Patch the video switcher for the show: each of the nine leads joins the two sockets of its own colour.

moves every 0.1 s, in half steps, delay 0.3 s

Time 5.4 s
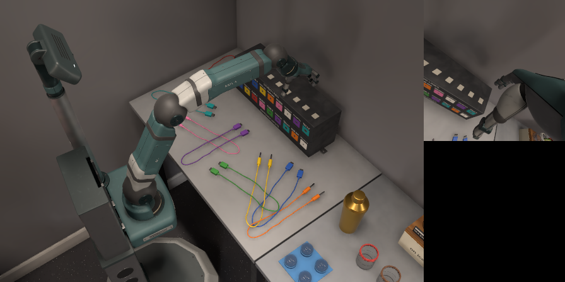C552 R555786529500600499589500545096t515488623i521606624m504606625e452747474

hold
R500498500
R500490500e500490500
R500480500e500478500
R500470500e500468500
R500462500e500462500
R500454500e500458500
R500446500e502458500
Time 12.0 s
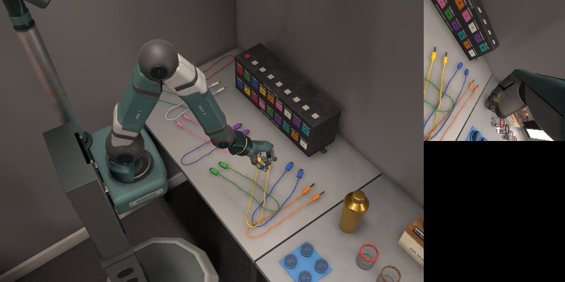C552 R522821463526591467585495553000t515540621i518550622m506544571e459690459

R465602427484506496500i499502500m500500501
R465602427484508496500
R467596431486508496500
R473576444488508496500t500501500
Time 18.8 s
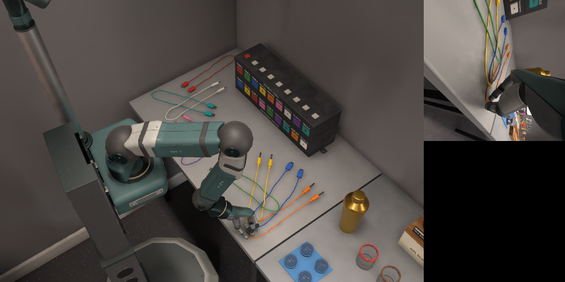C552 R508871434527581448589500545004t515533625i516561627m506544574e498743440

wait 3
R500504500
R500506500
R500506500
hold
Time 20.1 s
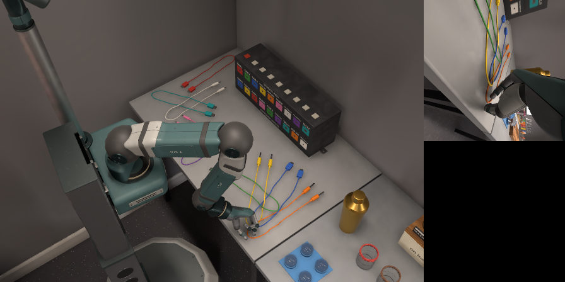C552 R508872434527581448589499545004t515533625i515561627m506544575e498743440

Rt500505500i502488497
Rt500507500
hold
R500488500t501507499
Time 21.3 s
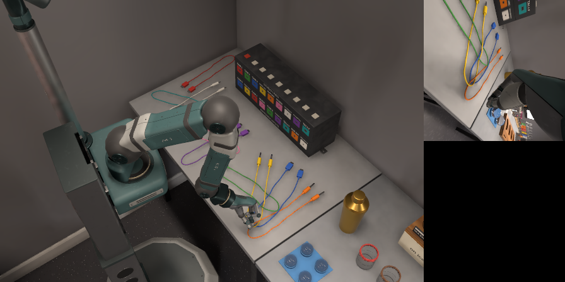C552 R509853436521583448587508548000t513542625i517551625m506544571e487717444

Rm500500498
R500506500t502505498i501496499m500500499
R498522500501500496500t501500499i500501500m500500502
R496540499499502492500t501493499i499507500m500500505
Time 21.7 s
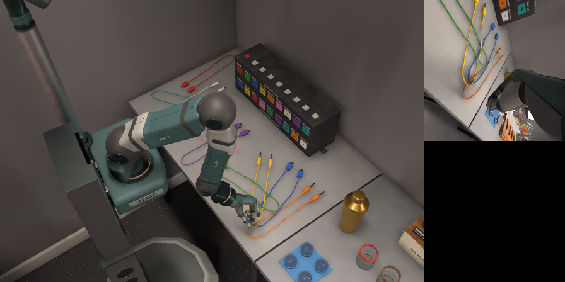C552 R509853435521583448587508548000t514541625i517551625m506544568e487717444

R494550499499502490500t501490500i499510500m500500506
R494554499501504490500m500500505
R494556499501504492500
R496552499501502494500i499503500
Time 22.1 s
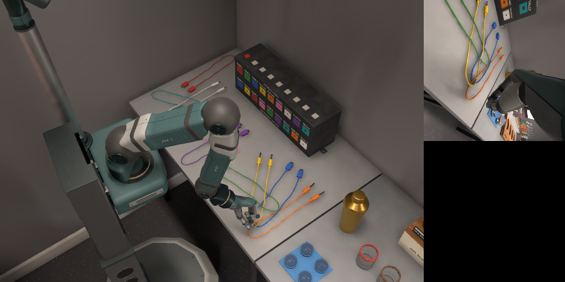C552 R509859435524582448588505548000t515538624i517554626m506544570e493728442

R498538500
R500522500
hold
R500502502
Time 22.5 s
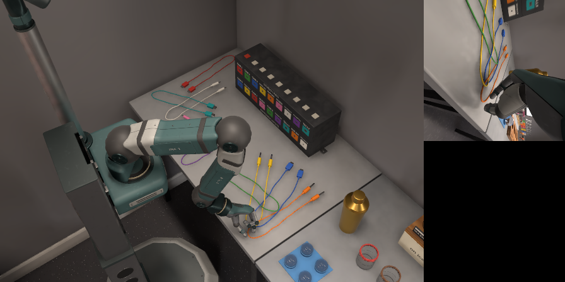C552 R508870435527581448589500546007t515531624i516562626m506544574e498742441

Rt500503500i500497500
Rt500506500i501494500
Ri501494500
Rt500505500i501492500
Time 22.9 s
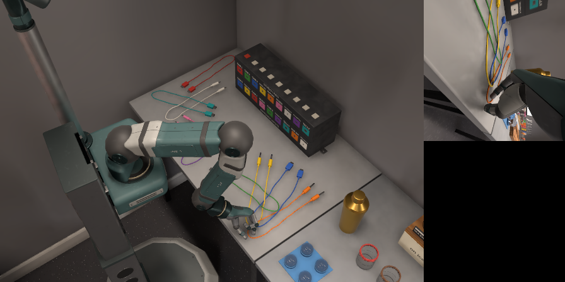C552 R508872435527581448589500546007t515531624i515562626m506544574e498743441

Rt500505500i501492499
Rt500505500i501492499
Rt500505500i501491498
R495502495t500506500
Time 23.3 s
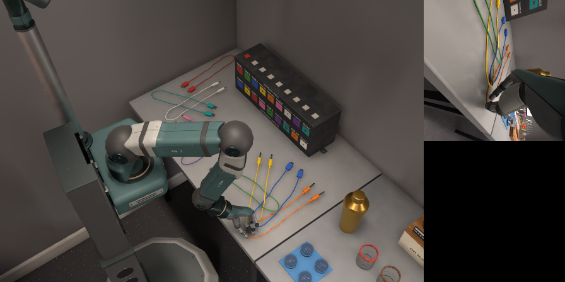C552 R508872435527581448589500546000t515537625i516558627m506544574e498743441

R487502488500504500500t500506499i501494498
R480502479502510500500t501506499
R474502470506516503500t501505498i501495498
R468502466507520505500t502510496i502489496m500500498
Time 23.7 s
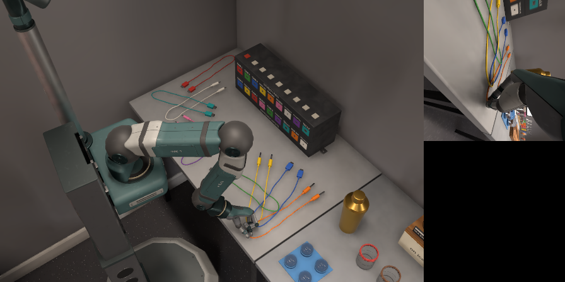C552 R508872435527581448589500546000t515541625i517551625m506544574e498743441

R468502464509522505500t502515494i503485494m500500497
R472500466510522503500t502516495m500500497
R475502473510518503500m500500497
R484506482506512503500t503515496m500500497
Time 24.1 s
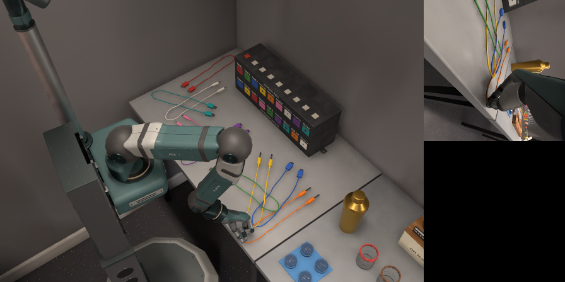C552 R502872429519584449594500535000t514541625i517550625m506544573e496743433

Rt504510497i497496498m500500497
Rt505506499i497499500m500500497
R498498498m500500497
Rt507507498i500496498m500500497
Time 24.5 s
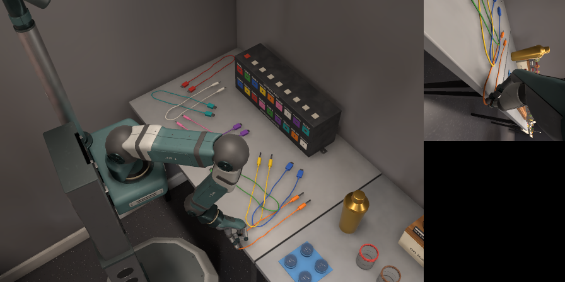C552 R497872424512587452597500524000t511544624i521543623m507544569e495743428

R500500500t507509498i500495498
Ri501494498m500501498
Rt508511497i501494497m500501498
Rt508512497i501492497m500501498
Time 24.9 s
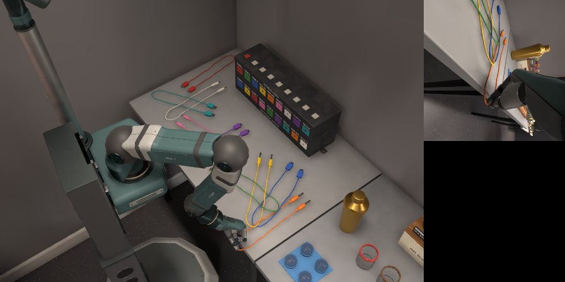C552 R497872424512587451597500524000t508544624i518545623m507544566e495742428

Rt508512496i501491496m500500498
hold
hold
hold
hold
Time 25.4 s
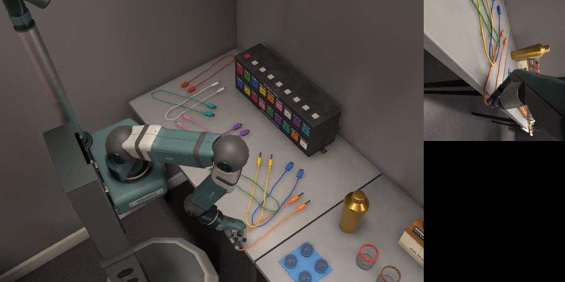C552 R497872424512587451597500524000t508546623i518545623m506545563e495742428

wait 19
R494496499500502500500t508509497i501493497
R488492498t508500500i500502500m500498503
R490494501t507490501i498513502m500497506
R496500499t508487501i498517502m500499506
R498510500m500500506
R496518499m500501505
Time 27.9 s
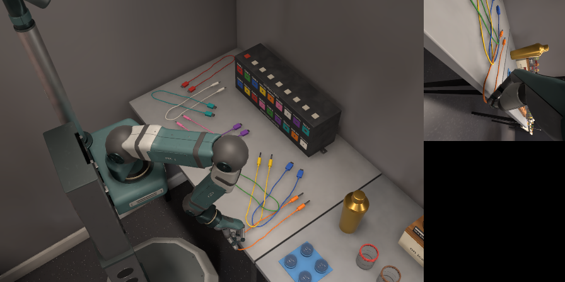C552 R496871424512587451597500523000t508544623i518546623m506543566e494742428

R496514499m500500505
Rt500499500m500500502
Rm500500501
Rt499505500i500495500
